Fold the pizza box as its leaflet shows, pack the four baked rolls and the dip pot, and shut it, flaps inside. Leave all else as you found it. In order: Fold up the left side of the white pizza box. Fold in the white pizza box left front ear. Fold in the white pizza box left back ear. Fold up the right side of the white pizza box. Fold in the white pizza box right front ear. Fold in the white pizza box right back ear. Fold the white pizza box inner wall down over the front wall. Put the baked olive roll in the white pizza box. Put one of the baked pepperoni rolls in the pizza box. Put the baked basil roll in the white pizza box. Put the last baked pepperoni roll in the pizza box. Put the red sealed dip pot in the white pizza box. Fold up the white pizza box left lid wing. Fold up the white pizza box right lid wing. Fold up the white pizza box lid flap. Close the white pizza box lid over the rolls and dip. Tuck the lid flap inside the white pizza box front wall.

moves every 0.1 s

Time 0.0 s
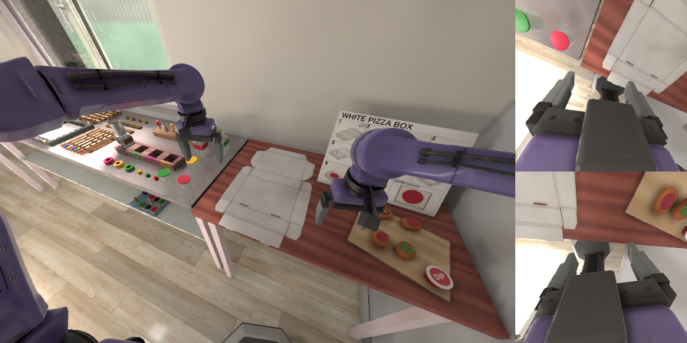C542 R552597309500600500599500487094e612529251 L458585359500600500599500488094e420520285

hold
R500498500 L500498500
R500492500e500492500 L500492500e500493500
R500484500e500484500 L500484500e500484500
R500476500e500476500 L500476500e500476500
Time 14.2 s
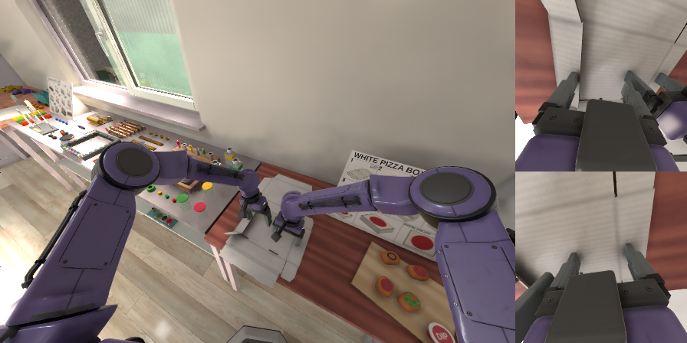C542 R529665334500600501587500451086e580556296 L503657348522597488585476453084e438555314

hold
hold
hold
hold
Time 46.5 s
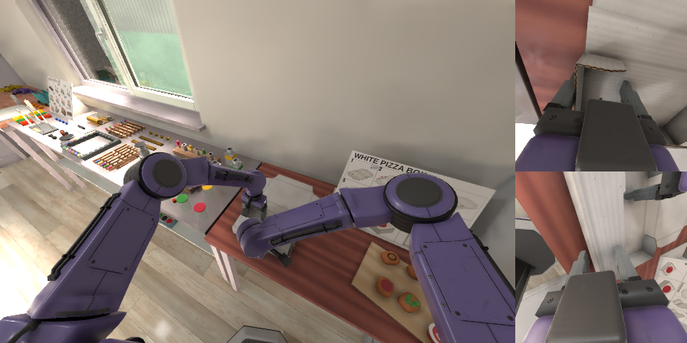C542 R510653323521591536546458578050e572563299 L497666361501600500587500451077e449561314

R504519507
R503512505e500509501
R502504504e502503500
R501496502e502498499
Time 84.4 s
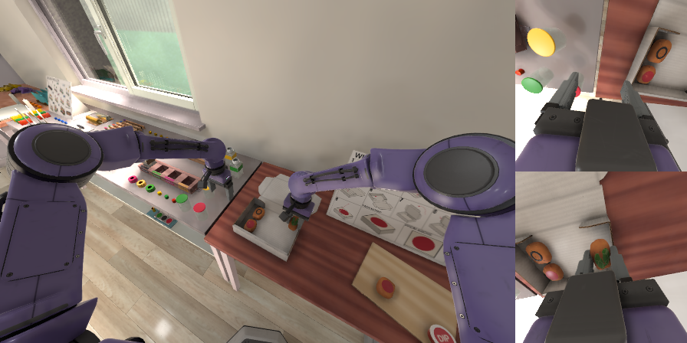C542 R534649340500600499585499447033e566536288 L464636365500600500587500450080e422541304

R488515511
R495523505
R499531501
R501533500
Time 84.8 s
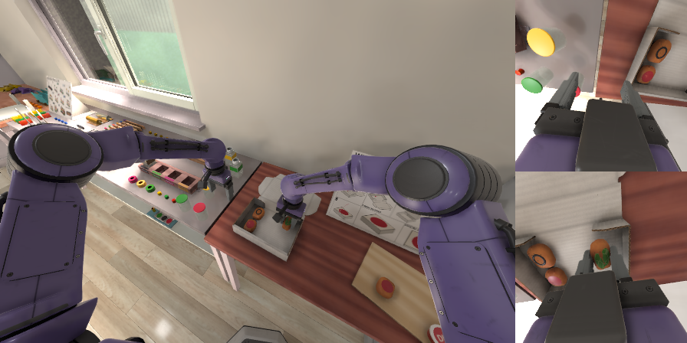C542 R531656343501600499586499450033e562543292 L464636365500600500587500450080e422542304

R501528500
R501519500
R500509500
R500505500501500500519
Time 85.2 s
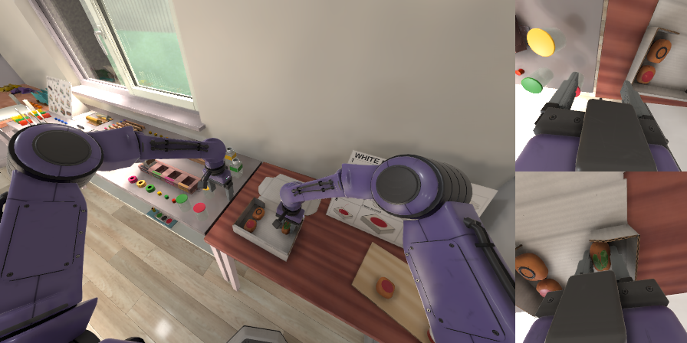C542 R531664343501600499586499450034e560548295 L464636365500600500587500450080e422542304

R500502500
hold
hold
R500498500
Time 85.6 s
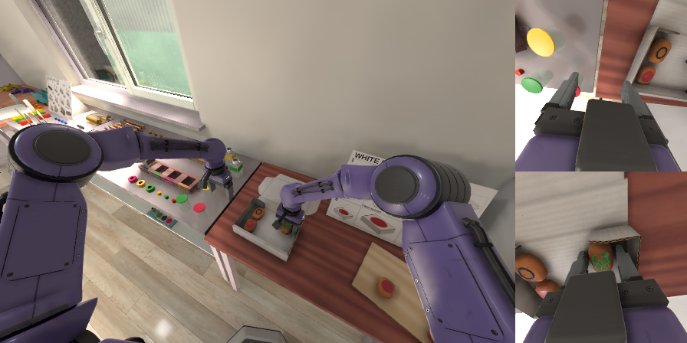C542 R531665343501600500586500450053e560548294 L464636365500600500587500450080e422542304

R500493500
R500485500
R500474500
R500466499e510480490
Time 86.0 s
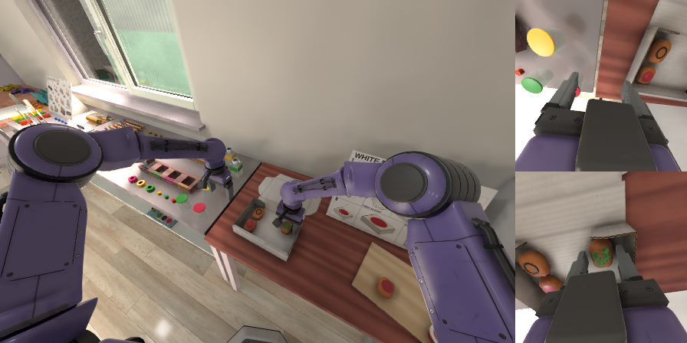C542 R531661343501600500586500450053e561545293 L464636365500600500587500450080e422542304

R503466498e512480489
R508473494499501501500e513481489
R524481483499503501500e518478486
R540487471498504501500e527474480
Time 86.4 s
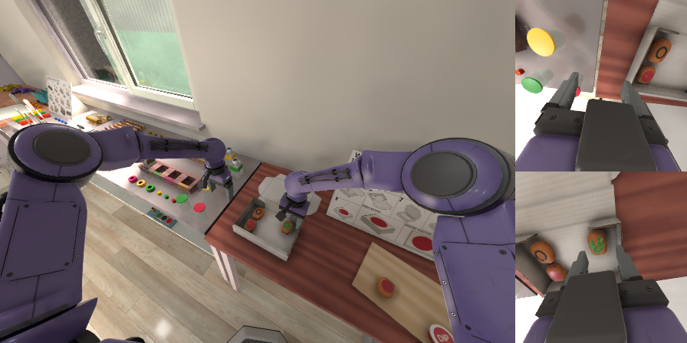C542 R534650341500600500586500449053e566537289 L464636365500600500587500450080e422541304

R558491458498506500500e538471473
R568493450498507501500
R571495446498508501500
R568497448498507501500
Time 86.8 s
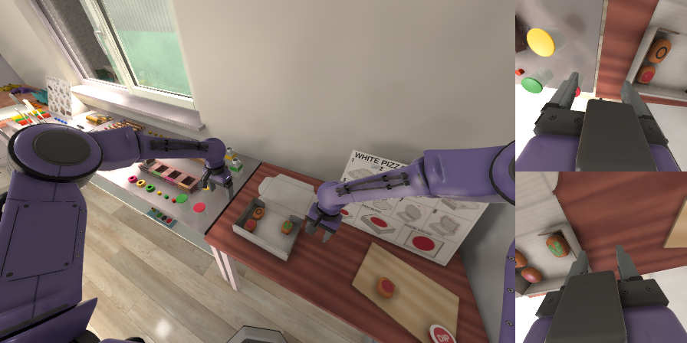C542 R553647327499600499582500443053e580526277 L464636365500600500587500450080e422541304

R563500452498507500500e538486466
R559502455497506500500
R558505457497506500500
R558507457498506500500
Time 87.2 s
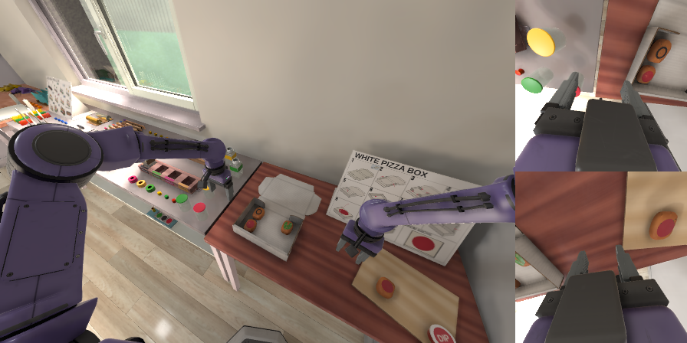C542 R579647308497600496576500435053e594522265 L464636365500600500587500450080e422542304

R556508458498506500500
R552508461498506500500e527502471
R545508467498505500500e523504475
R536508474499504499500e517504480
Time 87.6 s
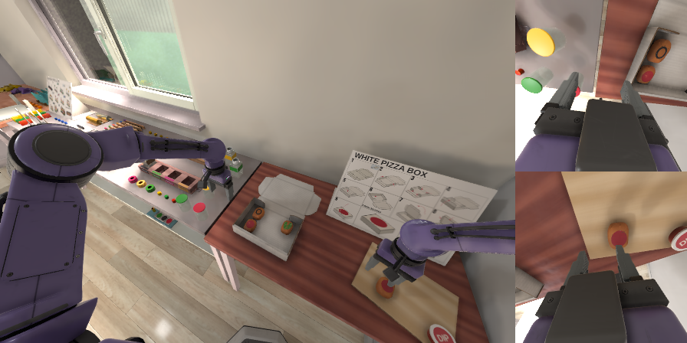C542 R597650294496600495571500430053e604523254 L464636366500600500587500450080e422542304

R524505483499502499500e509503489
R513503491
hold
hold
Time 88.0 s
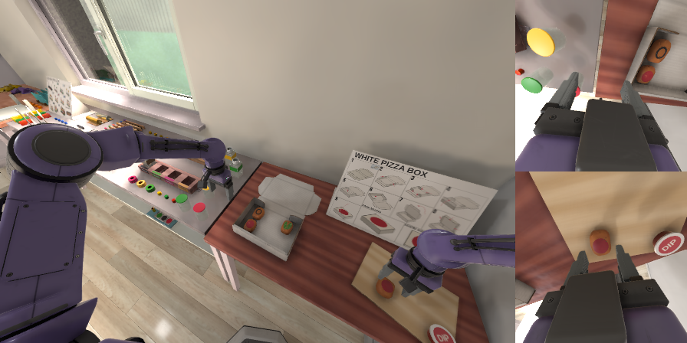C542 R603651289496600494570499429053e607523251 L464636366500600500587500450080e422541304

hold
hold
R501508500500502500500
R501516500500503500497
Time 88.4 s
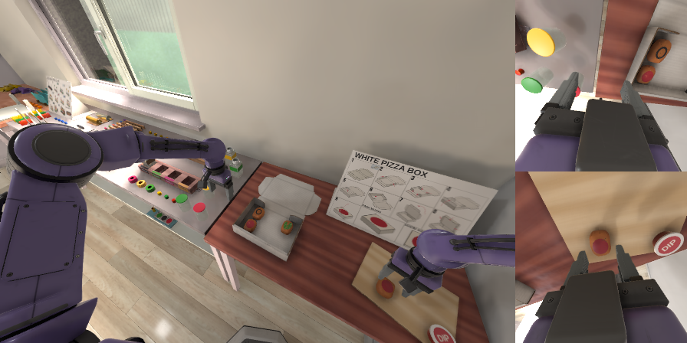C542 R603652289496600494570499428053e606524252 L464636365500600500587500450080e422541304

R501524500
R501525500500501500497
R500522500
R500517500500500500497
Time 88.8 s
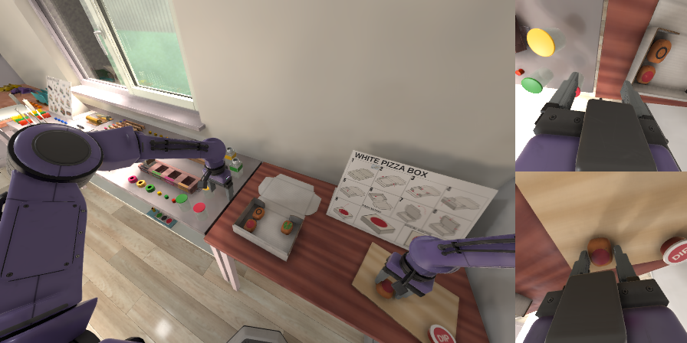C542 R604660289496600494568498427047e607529259 L464636365500600500587500450080e422541304

hold
R500504499
hold
R500501499500500500497
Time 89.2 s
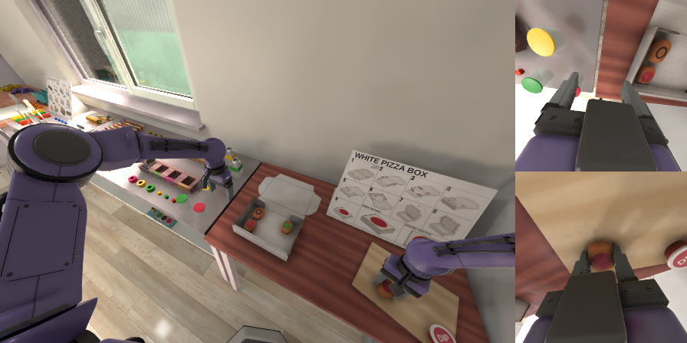C542 R604663289496600494568498427044e607530261 L464636365500600500587500450080e422541304

R500500500500500500509
R500500500500500500497
hold
hold
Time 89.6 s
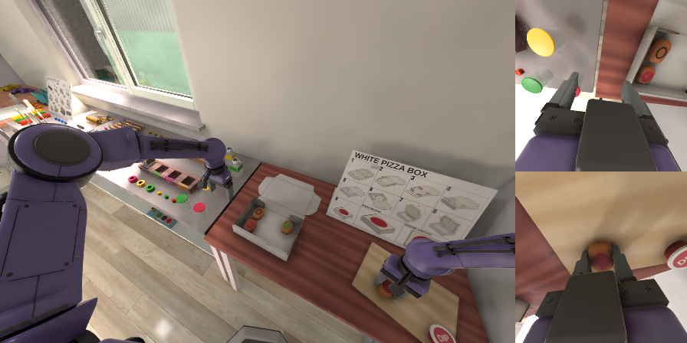C542 R604663289496600494568498427041e607530261 L464636365500600500587500450080e422541304

hold
R500499500
R500496500500500500497
R500490500500500500496
R500481500
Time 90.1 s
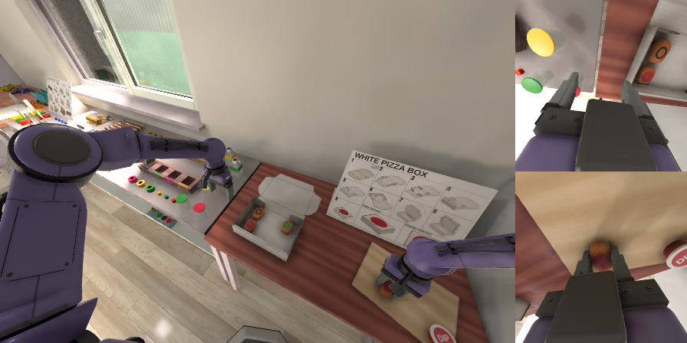C542 R604661289496600494568498427036e607529260 L464636365500600500587500450080e422541304

R499472500e499484475
R499467500
R500469500
R500479499
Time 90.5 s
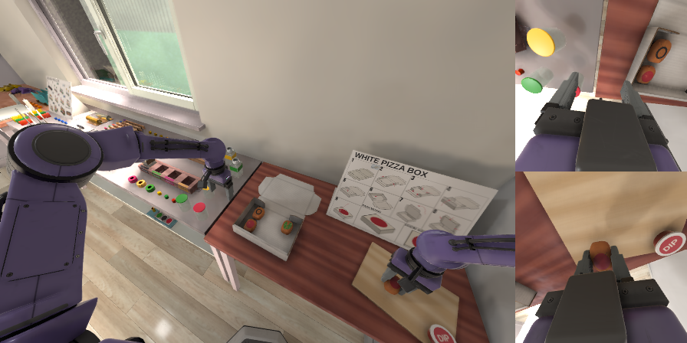C542 R604651289496600494568498427036e606523251 L464636366500600500587500450080e422541304

hold
R500498500
hold
hold
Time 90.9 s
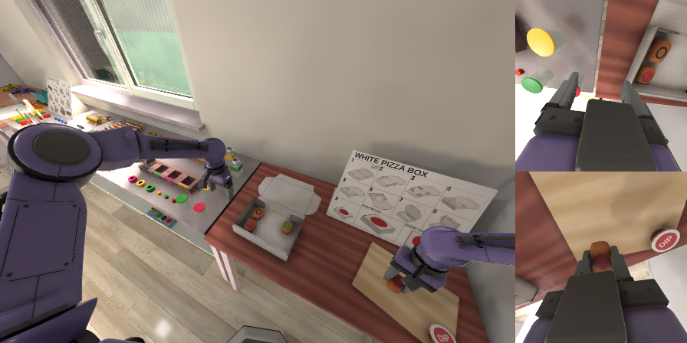C542 R604648289496600494568498427036e606522249 L464636365500600500587500450080e422541304

R486498508500499500500
R471497517501497499500
R452495528501495499500e477496527
R440495534502494499500e472497532
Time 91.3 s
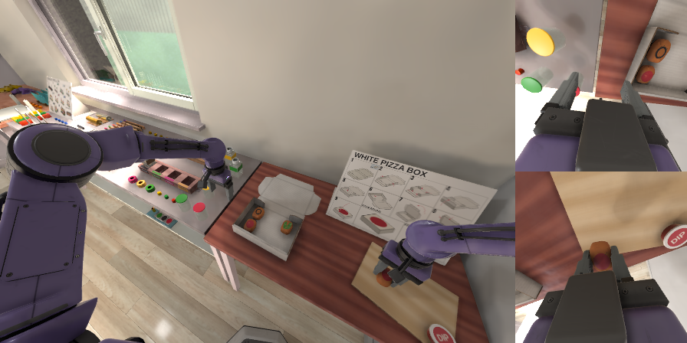C542 R595647295497600495570498429036e601521255 L463636366500600500587500450080e421541304

R430495539502493500500
R426496540502492500500
R426497539502492500500
R427498538502492500500e458507534
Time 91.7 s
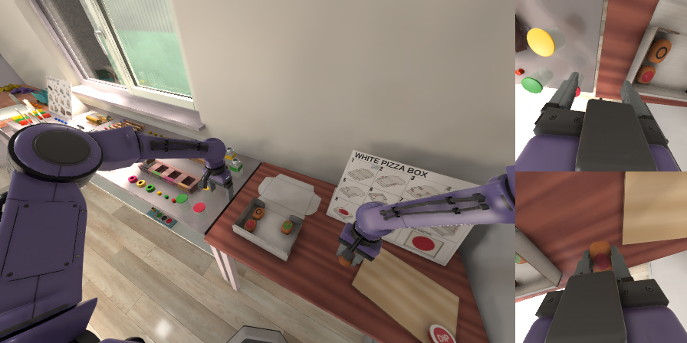C542 R570646309499600496577498436036e587521268 L464636365500600500587500450080e422541304

R424500536502492500500e457511532
R419502535502492500500e453515530
R417504532502492500500e450517528
R421505529503492500500e451519524
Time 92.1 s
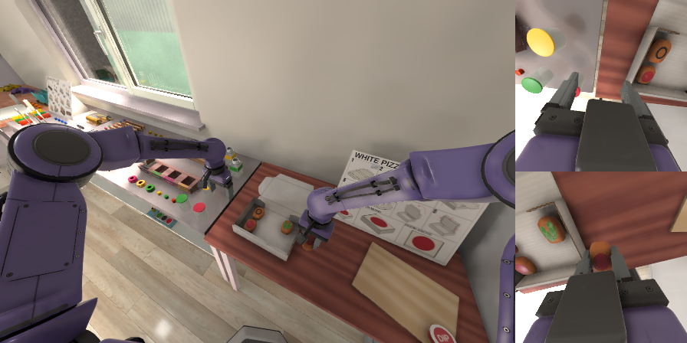C542 R542647321500600498583498444036e570525279 L464636365500600500587500450080e422541304

R435507522502494500500
R453509515502496501500
R474516509501498501500
R490524505
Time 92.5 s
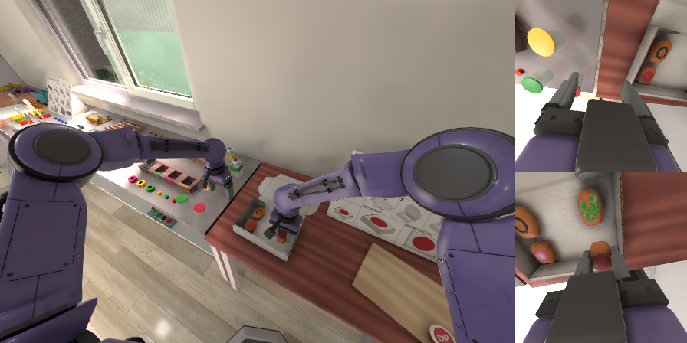C542 R523651327500600499586499449036e558532285 L464636365500600500587500450080e422541304

R499531501
R501533500
R501527500
R500519500
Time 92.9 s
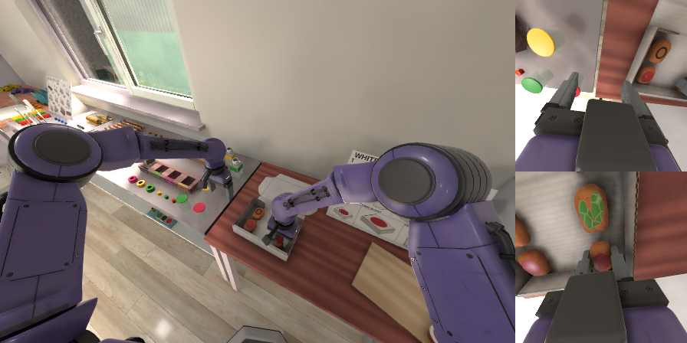C542 R522662328500600499586499449036e554539290 L464636365500600500587500450080e422541304

R500510500
R500504500501500500516
hold
hold
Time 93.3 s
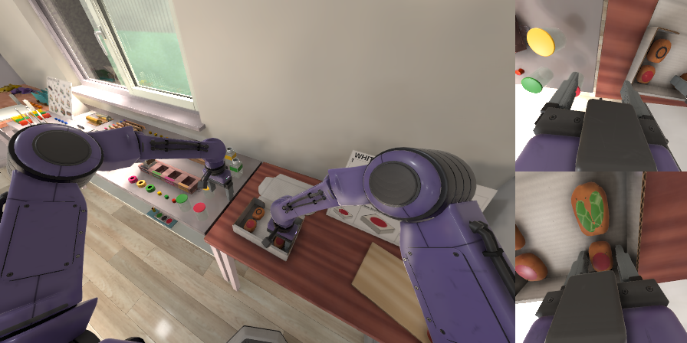C542 R522665328500600500586500449052e552541291 L464636366500600500587500450080e422542304

hold
R500498500
R501493500
R501486500
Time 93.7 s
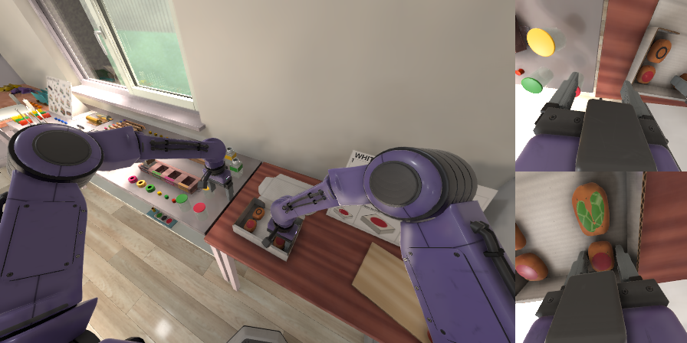C542 R522664328500600500586500449052e553540290 L464636365500600500587500450080e422542304

R500474500e511485492
R500466499e513480488
R503466499
R508473496
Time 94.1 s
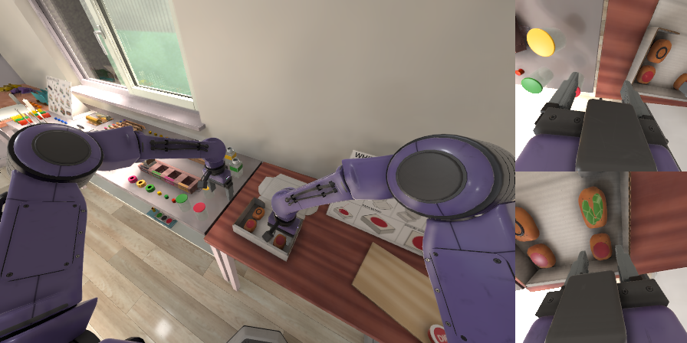C542 R522653328500600500586500449052e557533286 L464636365500600500587500450080e422541304

R522482491499501501500
R538488484498503501500
R558492476498505502500
R571494469498506502505
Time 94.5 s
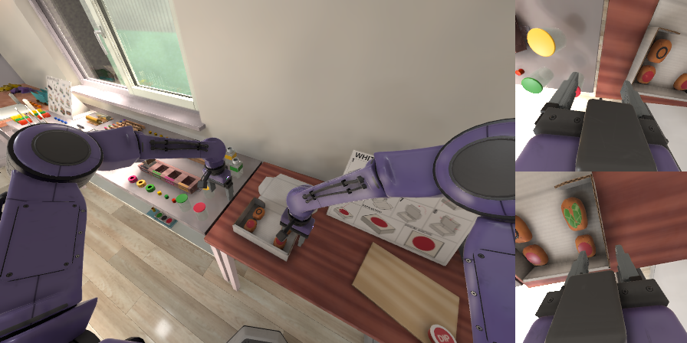C542 R534648323499600499585500447052e566527281 L464636365500600500587500450080e422541304

R579495464498507502500e556483471
R581496462498508502503e558487466
R578497462498507502500e556490463
R573499462498507501500e549494461
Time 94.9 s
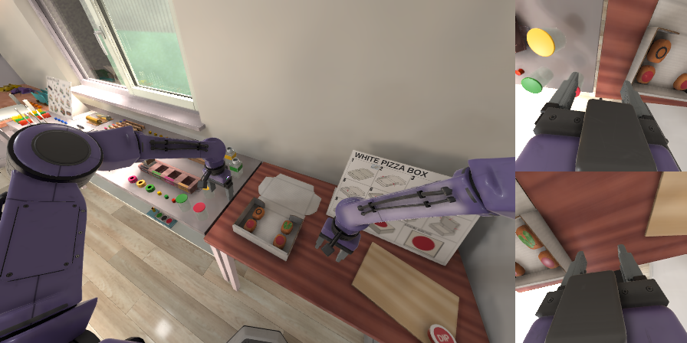C542 R563646310495600498579503439060e586521269 L464636365500600500587500450080e422541304

R567500461498506501500e542496461
R563502459498506501500e537498459
R561502456498506501500e533499457
R560504453498506501500e530501455
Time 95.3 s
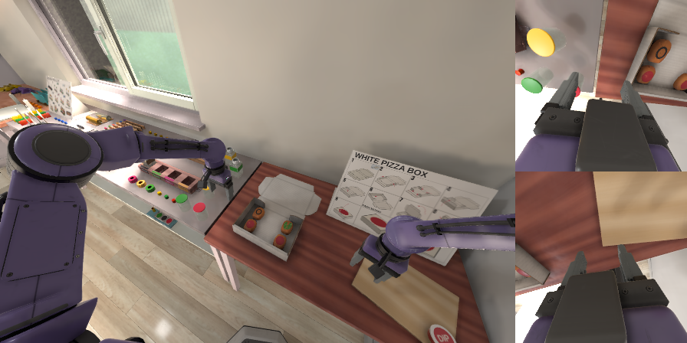C542 R586646295492600497574504433060e602521253 L464636365500600500587500450080e422541304

R559505451497506501500e523501456
R558506450497506501504e511498465
R555506451498506501500e502496475
R552505453498506500504e497494486
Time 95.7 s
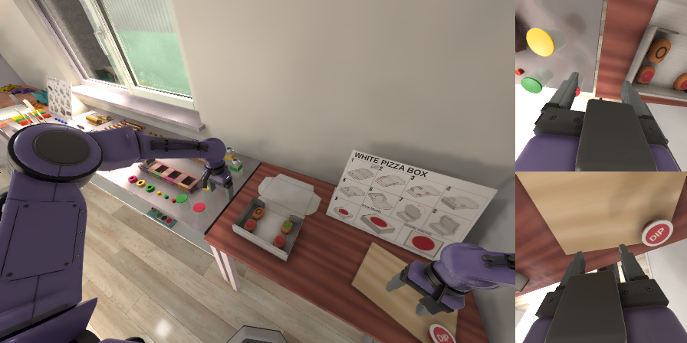C542 R606648277489599495569504428064e608521239 L464636366500600500587500450080e422541304

R547505457498505500500e496495494
R542504461498504500500e498498498
R533504468499504500500e499500499
R525503475e501500500
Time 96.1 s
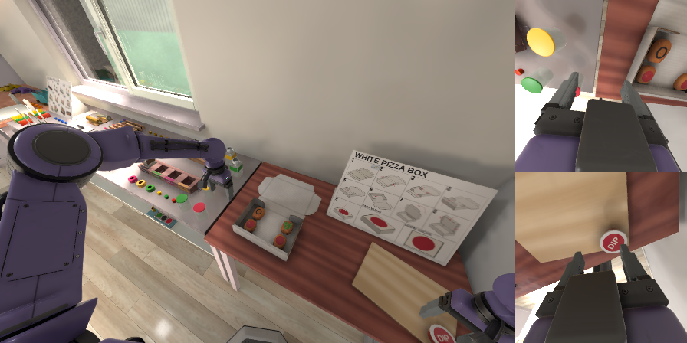C542 R621650263487599494565504424068e608520236 L464636365500600500587500450080e422541304

R515502485499502499500e500501501
hold
hold
hold
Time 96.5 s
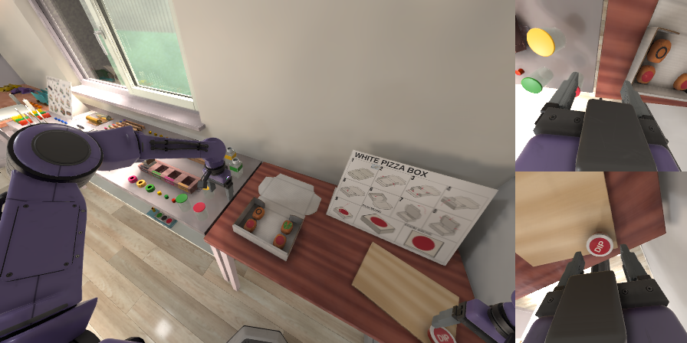C542 R625651259488599494564503423068e608520236 L464636366500600500587500450080e422541304

hold
R499508500e504504510
R499517501500499500497e508510518
R499524500e511515523
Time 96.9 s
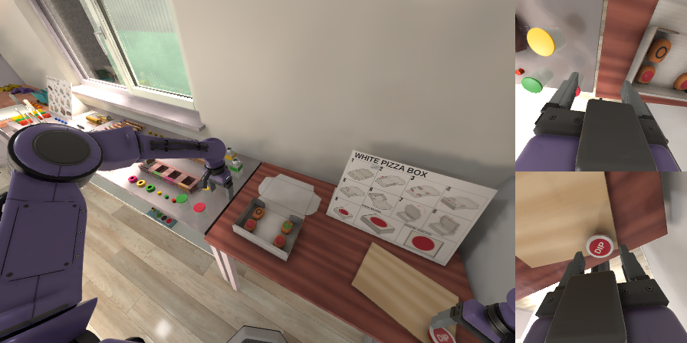C542 R625652259488599494563503423066e609522240 L464636366500600500587500450080e422541304

R500525501500500500497e510517521
R500521500e509515516
R500516500500500500497
R500509500
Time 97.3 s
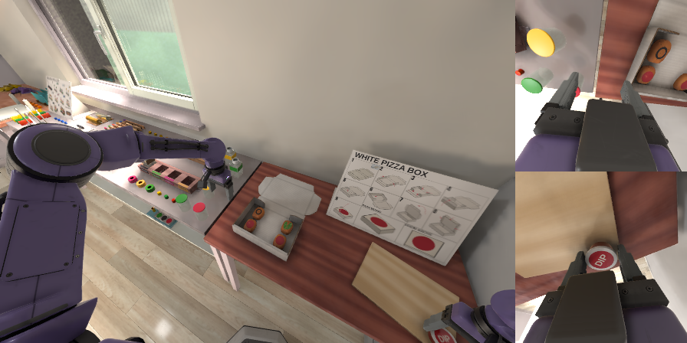C542 R624661259488599493564503423059e612527245 L464636365500600500587500450080e422541304

hold
hold
R500499500500500500497
R500499500500500500496
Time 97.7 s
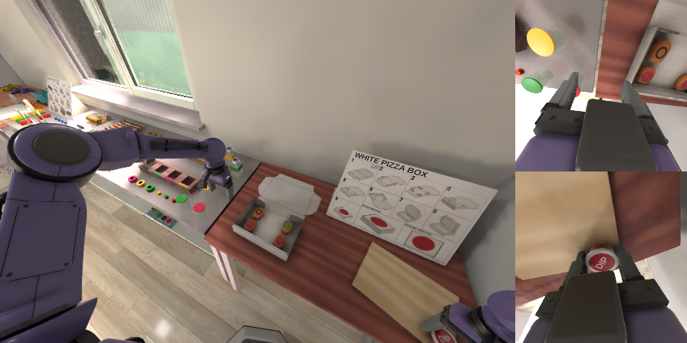C542 R624662259488599493564503423056e613528246 L464636365500600500587500450080e422541304

hold
R500500500500500500497
hold
hold
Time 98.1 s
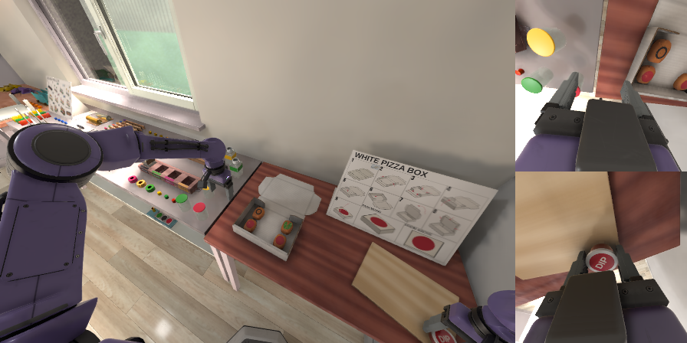C542 R624662259487599493564503423053e613528246 L464636365500600500587500450080e422541304

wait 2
R500499500
R500495500
R500490500
R500481500
R500473499
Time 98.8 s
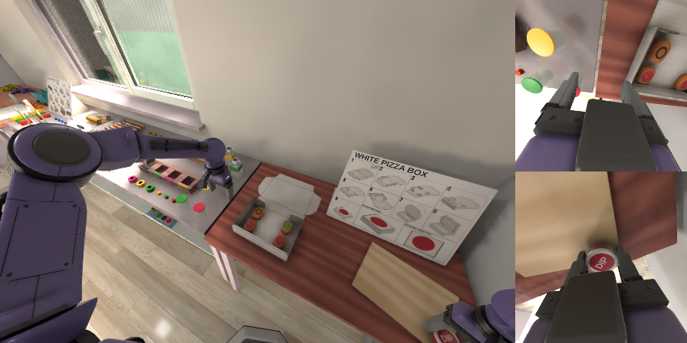C542 R624660259488599493564503423053e611525245 L464636365500600500587500450080e422541304

R500468499e477477492
R499470499e476479496
R499480500e482486499
R500491501e492494499
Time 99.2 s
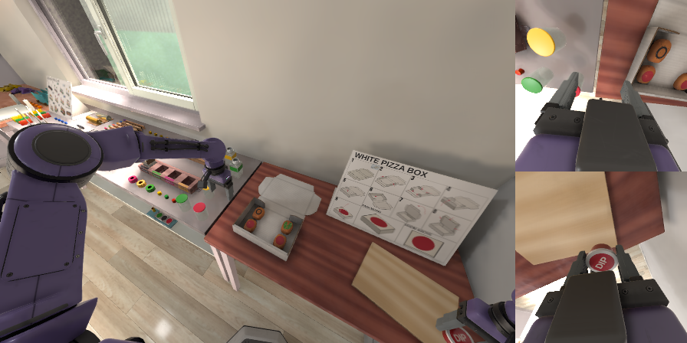C542 R625649259488599493564503423053e604518243 L464636366500600500587500450080e422541304

Re498499500
R501500500
hold
R498499501
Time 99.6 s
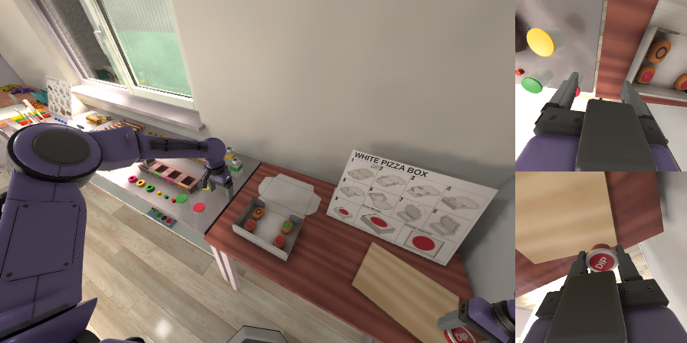C542 R624648259487599493564503423053e603518243 L464636365500600500587500450080e422541304

R490499510501496500500e493498511
R480498521501491500500
R468498533501486499500
R459497542502483499500
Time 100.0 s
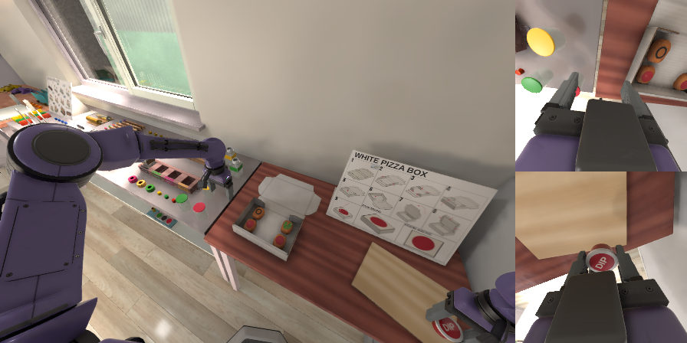C542 R620648264488599493569503428053e599517248 L464636366500600500587500450080e422541304

R451497549502480499500
R446496554503477500500
R442496557503475500500
R439497559503474500500
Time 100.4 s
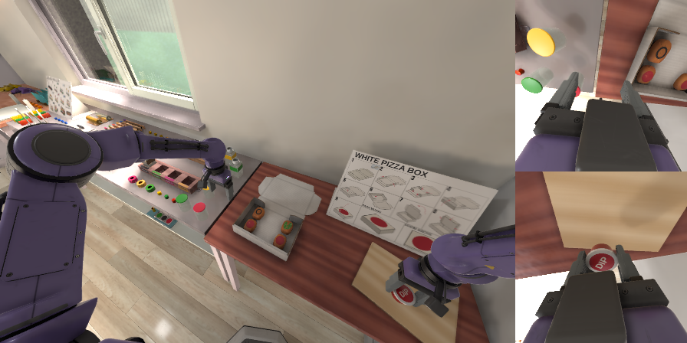C542 R603647282491599493585504448053e589516258 L464636365500600500587500450080e422541304

R438497559503474500500
R438498558503475500500
R441498554503477500500
R444499550503478500500
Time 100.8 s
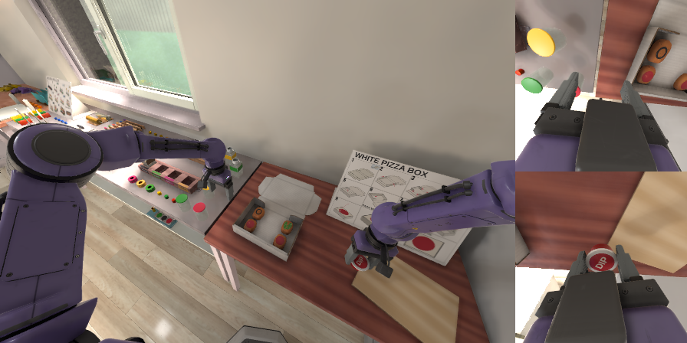C542 R578646305495600493598504481053e577518269 L464636365500600500587500450080e422541304

R444499548503479500500e476512522
R443500548503479500500
R440500549503478500500
R438501549503478500500
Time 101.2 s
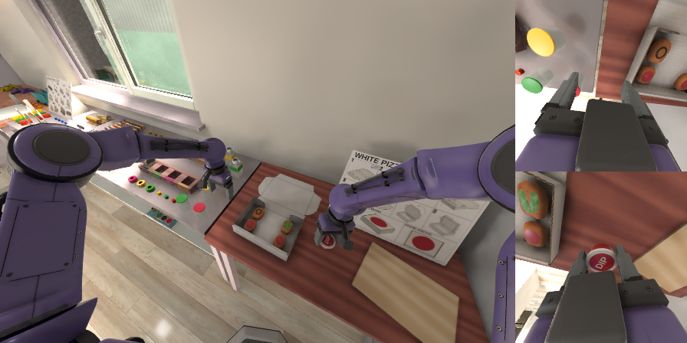C542 R560646320497600494600503504053e567523277 L464636365500600500587500450080e422541304

R437501549503477500500
R439502548503477500500
R442502545503478500500
R446502542503479500500
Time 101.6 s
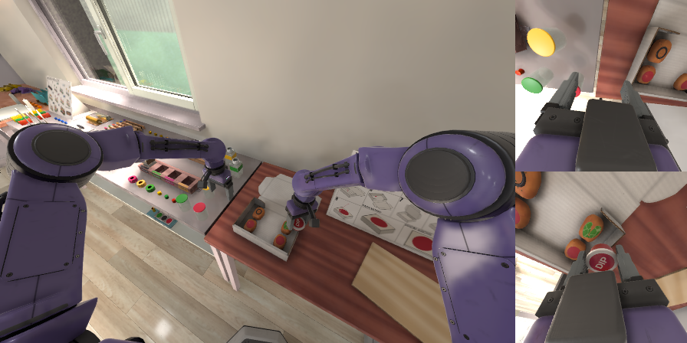C542 R535647339499600497593502536053e556533286 L464636365500600500587500450080e422541304

R453503537503482500500
R460504532503484500500e484529515
R471504524502489500500e490525512
R481506516502492500500e497521510
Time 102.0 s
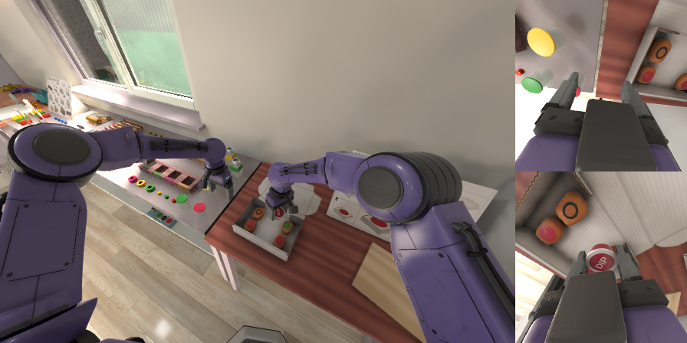C542 R519649351500600498584501554053e550544291 L464636365500600500587500450080e422541304

R492513509e502519509
R497523504e503519509
R500531501
R501533501
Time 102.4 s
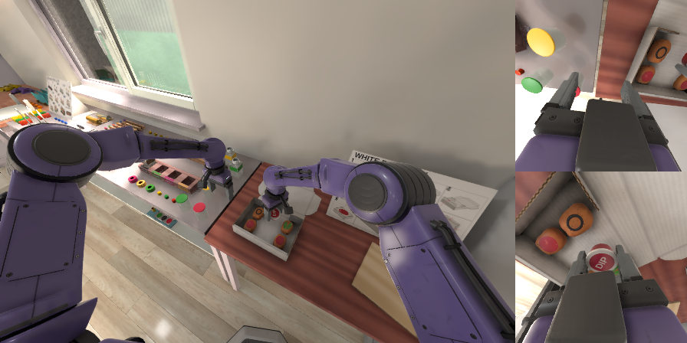C542 R517656353500600499582501557053e550551295 L464636365500600500587500450080e422541304

R501528500
R500519500e501515505
R500510499
R500504499500500500513
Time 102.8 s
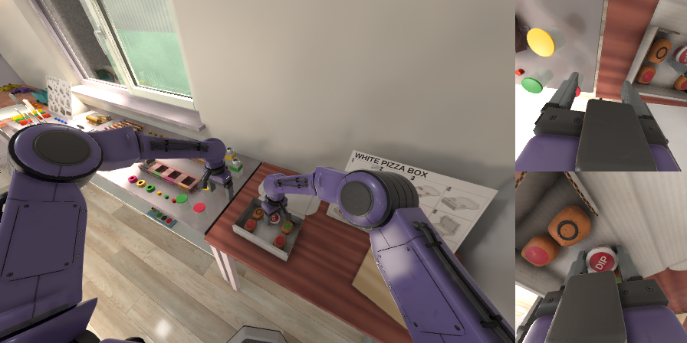C542 R517664353500600500582500557053e550556296 L464636365500600500587500450080e422541304

hold
hold
hold
R500498500
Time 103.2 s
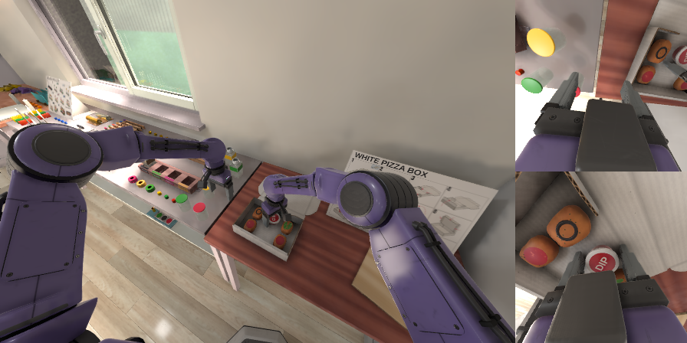C542 R517664353500600499582500557067e550557296 L464636365500600500587500450080e422541304

R500493500
R500486500
R500474501 L503501500
R501465500 L509503500500500500503
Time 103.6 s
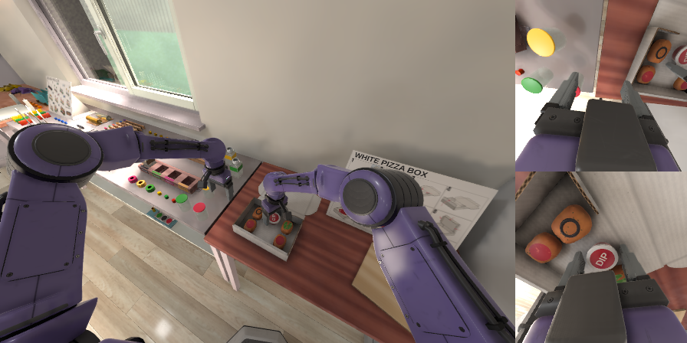C542 R517661353500600500582500557067e550554296 L464636365500600500587500450080e422541304

R503466499500502500500 L532509500500501500500
R508476496500506500500 L555515500500502499500
R523487492500518500500 L574519499499503498500e548521517
R540493487500532500497 L578519500499504498500e550526515
